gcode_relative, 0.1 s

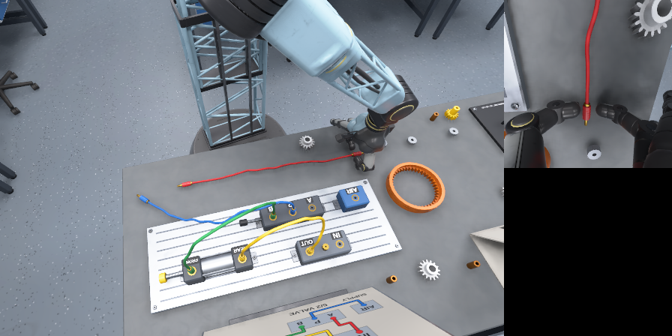R 554 208 6, -10 2 -99, -98 18 10, 24, tips 0 -24 158, 30 124 157, 0 23 160, -30 119 162. Base. Camera 906 -273 781, -48 18 -86, 37 93 -2

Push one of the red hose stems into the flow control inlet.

G91 G1 X0.0 Y0.0 Z0.0 A0.0 B0.0 C0.0 S23.6
M100 (middle) 0.0 -1.1 0.1
